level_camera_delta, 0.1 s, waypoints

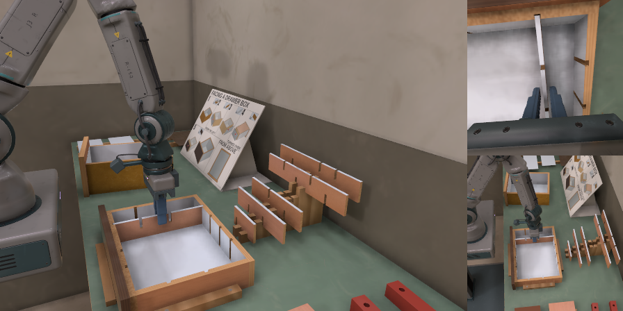R -170 406 728, 0 100 1, -44 -1 90, 14. Base. Camera 1297, 0 32 95, 100 -1 0

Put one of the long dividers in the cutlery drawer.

R500470500500501500500 B500500500
